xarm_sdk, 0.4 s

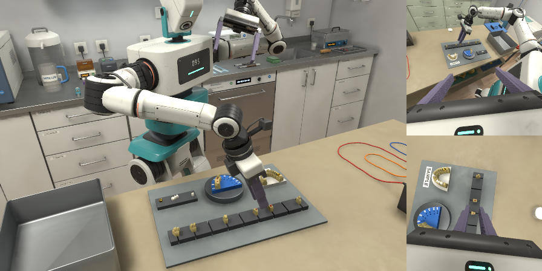R 567 -316 71, 22 27 -94, 78 -62 0, 28. L 280 57 347, 20 -71 -68, -79 -53 31, 128. Camera 812 -907 594, -51 72 -46, 83 56 -4
right.set_servo_cartesian([567.2, -315.8, 71.0, 179.9, -20.4, 51.7])
right.set_gripper_position(184)
left.set_servo_cartesian([280.0, 57.1, 346.9, 155.3, -41.7, -39.3])
left.set_gripper_position(850)

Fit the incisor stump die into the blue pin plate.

right.set_servo_cartesian([567.1, -315.9, 44.1, 179.9, -20.4, 51.7])
right.set_gripper_position(144)
